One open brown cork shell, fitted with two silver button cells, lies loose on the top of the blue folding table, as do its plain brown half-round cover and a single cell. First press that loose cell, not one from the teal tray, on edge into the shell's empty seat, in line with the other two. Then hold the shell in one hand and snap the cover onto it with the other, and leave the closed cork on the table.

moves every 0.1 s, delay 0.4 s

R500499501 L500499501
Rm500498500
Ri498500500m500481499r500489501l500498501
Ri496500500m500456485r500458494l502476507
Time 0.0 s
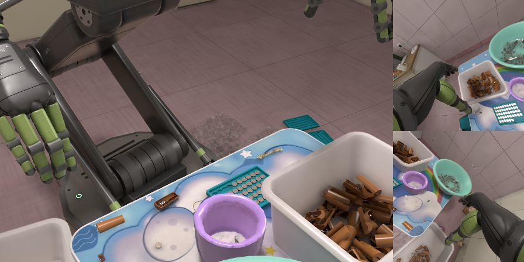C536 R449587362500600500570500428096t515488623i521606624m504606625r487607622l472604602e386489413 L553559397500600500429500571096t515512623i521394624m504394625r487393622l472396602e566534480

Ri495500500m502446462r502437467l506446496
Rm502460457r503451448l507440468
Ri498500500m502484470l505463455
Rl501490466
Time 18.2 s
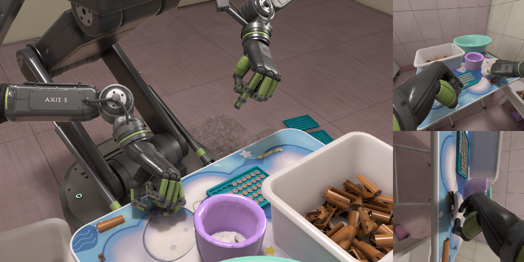C536 R479652390484575436597501477007t517531606i518563608m506543574r490540566l478539560e389601418 L522622441458580458452520585000t521456581i518452625m506456575r490460566l478461560e574582545

hold
hold
R500500500
hold
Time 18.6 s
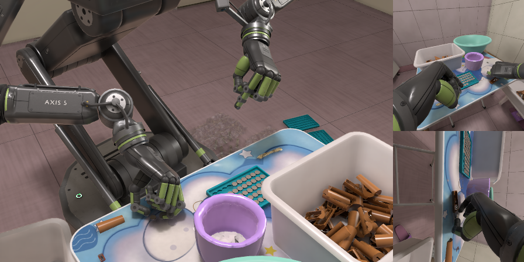C536 R479654389484575436597501477007t517531606i518563608m506543574r490540566l478539560e389601419 L522622441458580458452520585000t521456581i518452625m506456575r490460566l478461560e574582545

Rt500505500i500495500
hold
Ri500495500
Ri500495500
R500501499t500501500i500495500
Ri500495500
Rt500500499i500499499
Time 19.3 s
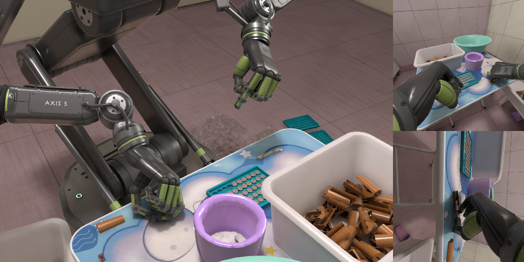C536 R479654389484575436597501477002t517534606i518560608m506543574r490540566l478539560e389601419 L522622441458580458452520585000t521456581i518452625m506456575r490460566l478461560e574582545

R500501500t501501498m500500498r500501498l501501498
Rt501503499i501497499m500500497r500500497l501500497
Rt501503499m500500497r500500497l501500497
Rm500500497r500501497l500500498
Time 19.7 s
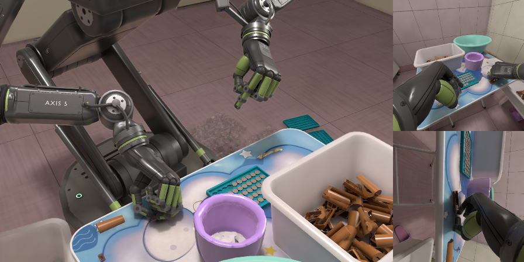C536 R479654389485575436597501477000t517535607i518556608m506543574r490540566l478539560e389601419 L522622441458580458452520585000t521456581i518452625m506456575r490460566l478461560e574582545

hold
R499501499m500501498l500501499
hold
hold
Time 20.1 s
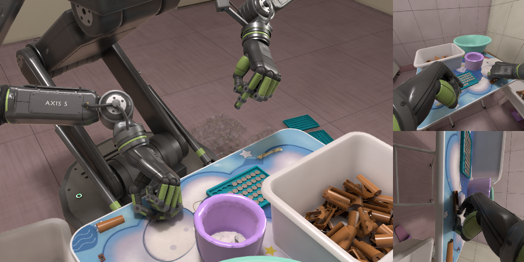C536 R479654389484575436597501477000t518535606i519556608m506543571r490540563l479539557e389601419 L522622441458580458452520585000t521456581i518452625m506456575r490460566l478461560e574582545

hold
R499498499503502498500
R499494498507503496500t500502499i500498499e497493492
R500492498511504494500
R500492497513506492500m500500501
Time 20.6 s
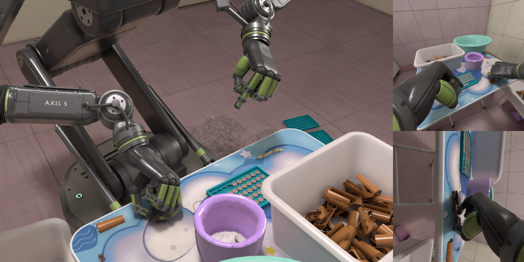C536 R479654389484575436597501477001t518535606i519556608m506544568r490541561l479540555e389601419 L522622441458580458452520585000t521456581i518452625m506456575r490460566l478461560e574582545

R499493498514506492500r500500501
R499494497514506492500
R499495497514506491500l500500501
R499496497515506491500
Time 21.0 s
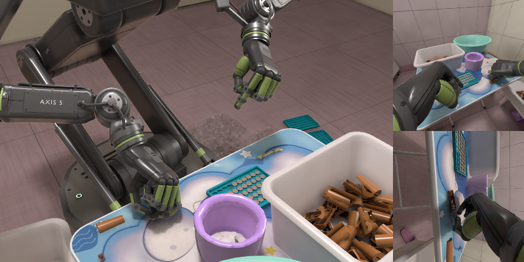C536 R478653389486582445596498473001t518534606i519556608m506544568r490541561l479540555e388599416 L522622441458580458452519585000t521456581i518452625m506456575r490460566l478461560e574582545

R499496497515507492500
R499497498514507492500m500500501
R498498498514506492500
R498498497514506492500
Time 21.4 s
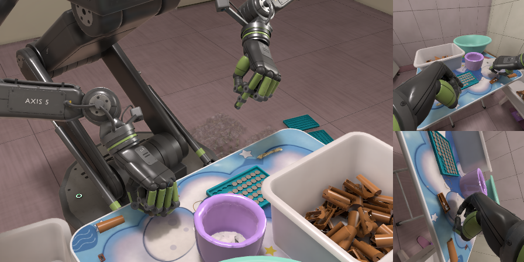C536 R478651389494593464593493464001t518534606i519556608m506544569r490541562l478540556e384594414 L522622441458580458452520585000t521456581i518452625m506456575r490460566l478461560e574582545

R498499497514506491500
R498500498514506491500
R499500498514506492500
R499501498515506492500
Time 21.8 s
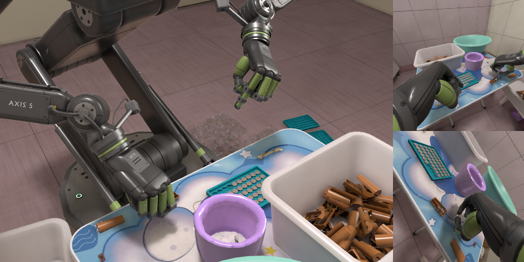C536 R478650389503599486588491453001t518534606i519556608m506544570r490541562l478540556e381589411 L522622441458580458452520585000t521456581i518452625m506456575r490460566l478461560e574582545

R498502498515506492500
R498502499514506492500
R499503499514506491500
R499504499514506491500
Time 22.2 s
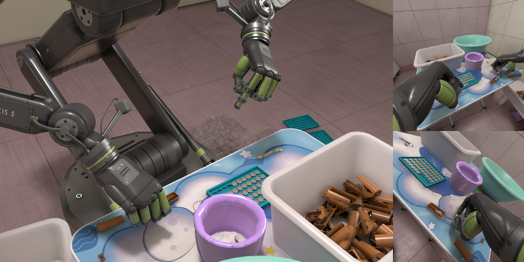C536 R478649389516598507582491443001t518534606i519556608m506544570r490541562l478540556e378584410 L522622441458580458452520585000t521456581i518452625m506456575r490460566l478461560e574582545

R499504499514506492500
R500504499514506492500
R500502499
R499500499502501499500
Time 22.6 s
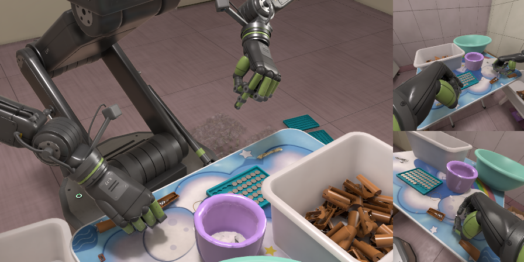C536 R478650389530592526575494434001t518534606i519556608m506544570r490541562l478540556e377580407 L522622441458580458452519585000t521456581i518452625m506456575r490460566l478461560e574582545

hold
hold
R501500501
hold
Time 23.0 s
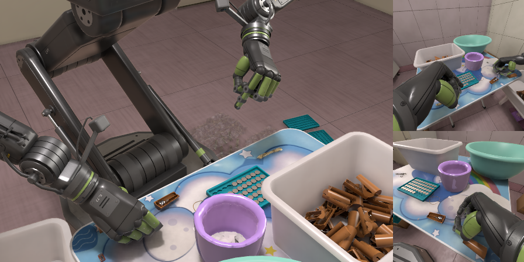C536 R478652388542582539569499427001t518534606i519556608m506544570r490541562l478540556e378575403 L522622441458580458452519585000t521456581i518452625m506456575r490460566l478461560e574582545

R501501501
R500503501
R500504501
R501503500
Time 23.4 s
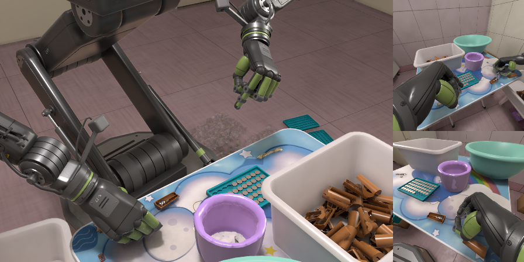C536 R478652388542582539569499427001t518534606i519556608m506544570r490541562l478540556e378575403 L522622441458580458452519585000t521456581i518452625m506456575r490460566l478461560e574582545

R501502500
R500501499
R499500499
hold
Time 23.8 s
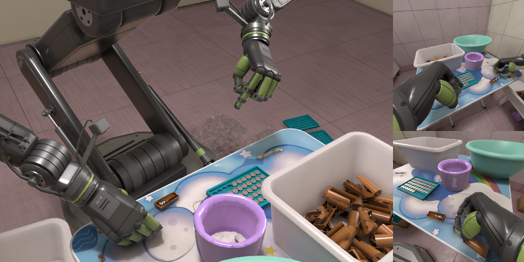C536 R478653388542582539569499427001t518534606i519556608m506544570r490541562l478540556e379576403 L522622441458580458452519585000t521456581i518452625m506456575r490460566l478461560e574582545

hold
hold
hold
R500500500
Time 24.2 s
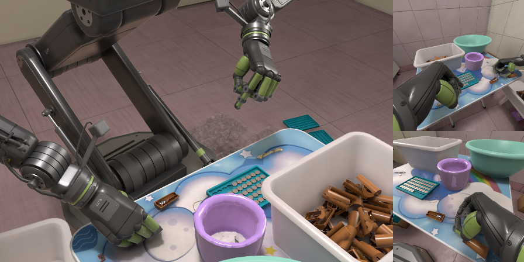C536 R477654388542582539569499427001t518534606i519556608m506544570r490541562l478540556e379576402 L522622441458580458452519585000t521456581i518452625m506456575r490460566l478461560e574582545

hold
hold
R500499500
hold
hold
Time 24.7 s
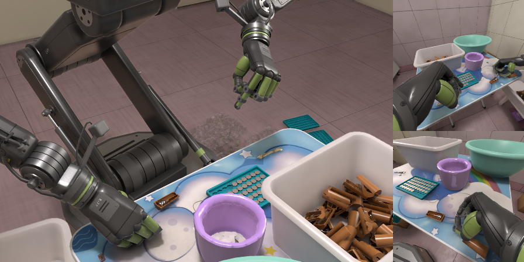C536 R477654388542582539569499427001t518534606i519556608m506544570r490541562l478540556e379576402 L522622441458580458452519585000t521456581i518452625m506456575r490460566l478461560e574582545

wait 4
L493504493
L486508484
R501499500 L480512476
L475515470e485524463
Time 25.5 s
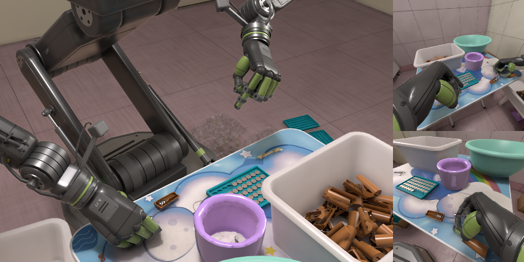C536 R477654388542582539569499427000t518535606i519556608m506544570r490541562l478540556e379576402 L522622441458580458452519585000t521456581i518452625m506456575r490460566l478461560e574582545

L472517467e481524460
L472517467e477523462
L470518467e474522462
L470518467e472519463
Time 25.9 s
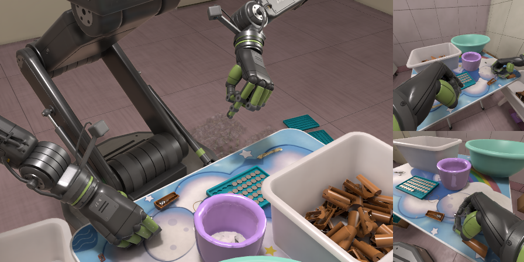C536 R477654388542582539569499427000t518535606i519556608m506544570r490541562l478540556e379576402 L517626435458580458452519585000t521456581i518452625m506456575r490460566l478461560e571588537

L471518467e470516466
L472519467e469514467
L473519468e469511470
L474519471e469509473
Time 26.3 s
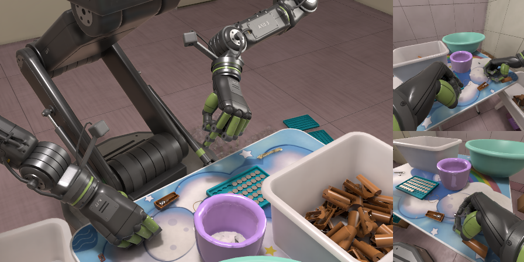C536 R477654388542582539569499427000t518535606i519556608m506544570r490541562l478540556e379576402 L504634420458580458452519586000t521456581i518452625m506456575r490460566l478461560e561598520

L478516475500500500500
L483515480
L488513486
L492510491
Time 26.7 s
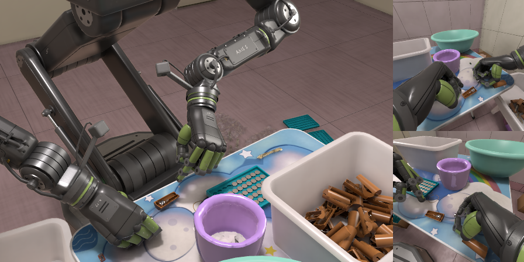C536 R477654388542582539569499427000t518535606i519556608m506544570r490541562l478540556e379576402 L491643405458581458452519586000t521456581i518452625m506456575r490460566l478461560e548604505

L496505495
hold
hold
hold
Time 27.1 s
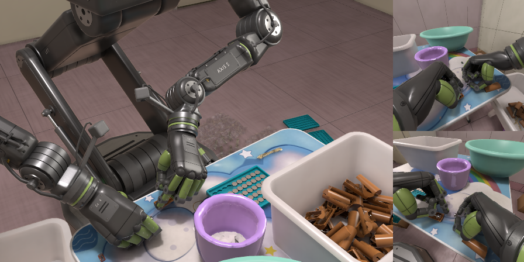C536 R477654388542582539569499427000t518535606i519556608m506544570r490541562l478540556e379576402 L483650396458581459452519586000t521456581i518452625m506456575r490460566l478461560e537607497

hold
hold
hold
L501498501
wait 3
R501499501 L501502500
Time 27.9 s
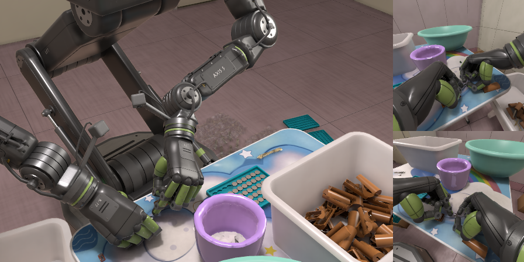C536 R477654388542582539569499427000t518535606i519556608m506544570r490541562l478540556e379576402 L482652394458581458452519586000t521456581i518452625m506456575r490460566l478461560e535607497

R501499501499500501500 L502503499
L500502499
R501500501 L499501499
Rt500501500i500499500
Rt500499500i500501500
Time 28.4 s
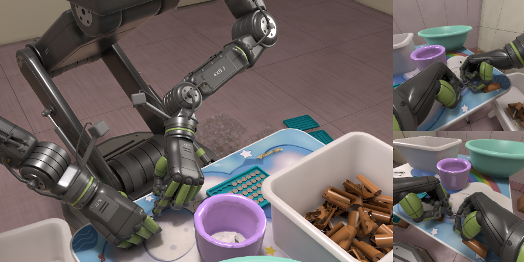C536 R477654388542582539569499427000t518535606i519556608m506544570r490541562l478540556e379576402 L482652395458581458452519586000t521456581i518452625m506456575r490460566l478461560e535607497

Rt500496500i500503500 L500499500
Rt500494500i499506500
Rt500497500i499506500m500500502r500500502l500500501
Rl500500502
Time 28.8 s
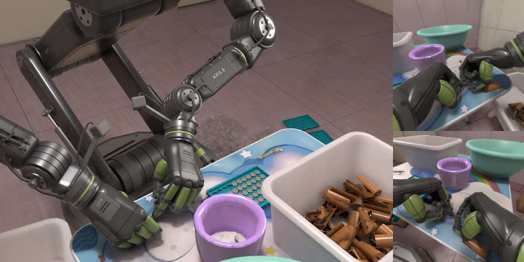C536 R477654388541583538569499427000t518535606i519556608m506544570r490541562l478540556e379577403 L482653394458581458452519586000t521456581i518452625m506456575r490460566l478461560e534607496

Rm500500502r500499503
Rm500500502r500500502
R500498500r500500502l501500501 L500499500
R500498501499500501500m500500502r500500501 L499499499
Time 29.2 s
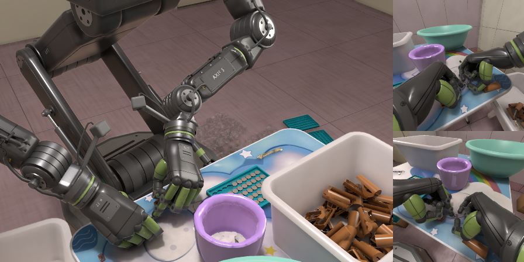C536 R477654388541583538569499427007t518530606i518561608m506544570r490541562l478540557e379577403 L482653394458581458452519586000t521456581i518452625m506456575r490460566l478461560e534607496

R501498502496500505500 L499499499
R502498503492500509500l500499501 L499499499
R502497501489500511500
R502497500490500510500
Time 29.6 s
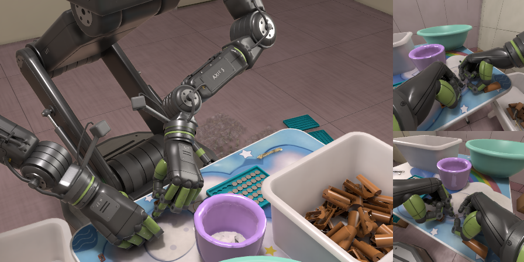C536 R477654388541583538569499427007t518531606i518563608m507544573r490541565l478540558e379577403 L482653394458581458452519586000t521456581i518452625m506456575r490460566l478461560e534607496

R501498500494501506500
hold
hold
hold
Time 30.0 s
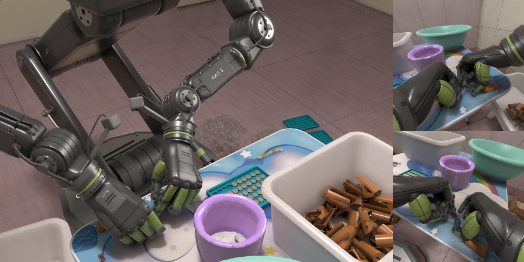C536 R478654388531590529569499428007t518531606i518563608m507544574r490541566l479539560e378583410 L481653393458581458452519586000t521456581i518452625m506456575r490460566l478461560e534607496

hold
R499499500 L500499500
R498499499 L499498499
R498499499 L498497498
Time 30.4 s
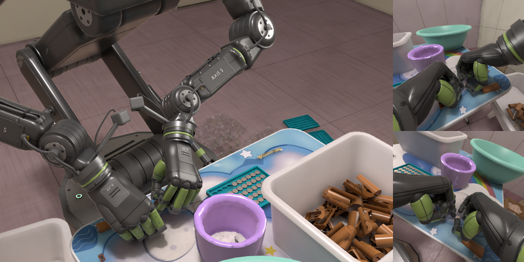C536 R478654388527593524569499427007t518531606i518563608m507544574r490541566l478539560e378586412 L481653393458581458452519586000t521456581i518452625m506456575r490460566l478461560e533607496

R497499500 L497497498
R497499500 L497498498
R498499500 L498498499
L499499499
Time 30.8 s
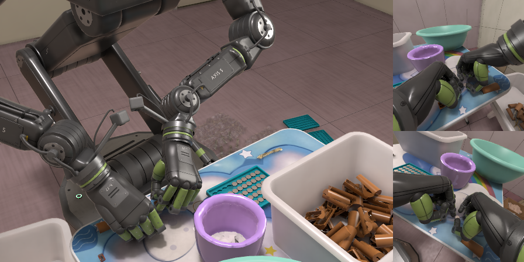C536 R477654387527593524569499427007t518531606i518563608m507544574r490541566l478539560e378585411 L481652393458581458452519586000t521456581i518452625m506456575r490460566l478461560e533607495

R500499500 L500499500
hold
hold
R501495501498499502500i500501500 L507490507e512496502
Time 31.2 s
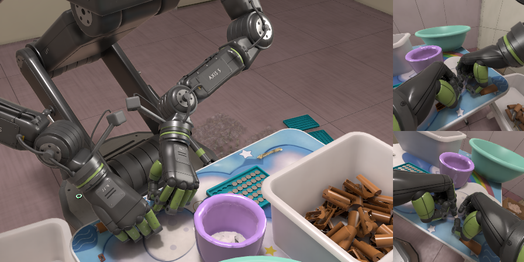C536 R476654387527593524569499427007t518531606i518563608m507544574r490541566l478539560e377584411 L480652392458581458452519586000t521456581i518452625m506456575r490460566l478461560e532607494

R501491501495498504500 L514480515e523494508
R502491501491497507500 L521475523e530494516
R503494502488497510500 L525475529e533494522
R503495501487496511500 L528476533e534492527
